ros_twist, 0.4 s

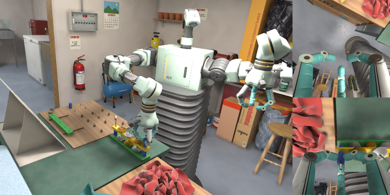R 501 74 907, 1 0 -100, -69 -72 -1, 14, tips 0 -16 132, 12 7 132, -13 7 132. L 324 421 1118, 0 0 -100, 64 -77 0, 31, tips 0 23 132, 20 -12 133, -20 -12 133. Base. Camera 1163 464 1410, -80 -49 -36, -54 84 8

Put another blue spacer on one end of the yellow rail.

right_twist: {linear: {x: -0.002, y: 0.000, z: -0.001}, angular: {x: 0.00, y: 0.00, z: 0.00}}
right_gripper: {position: 0.024}
right_thumb: {thumb_x: 0.000, thumb_y: -0.016, thumb_z: 0.003}
right_index: {index_x: 0.016, index_y: 0.009, index_z: 0.003}
right_middle: {middle_x: -0.016, middle_y: 0.009, middle_z: 0.003}
left_twist: {linear: {x: 0.000, y: 0.000, z: 0.000}, angular: {x: 0.00, y: 0.00, z: 0.00}}
left_gripper: {position: 0.031}
left_thumb: {thumb_x: 0.000, thumb_y: 0.000, thumb_z: 0.000}
left_index: {index_x: 0.000, index_y: 0.000, index_z: 0.000}
left_middle: {middle_x: 0.000, middle_y: 0.000, middle_z: 0.000}
cmd_vel: {linear: {x: 0.000, y: 0.000}, angular: {z: 0.000}}
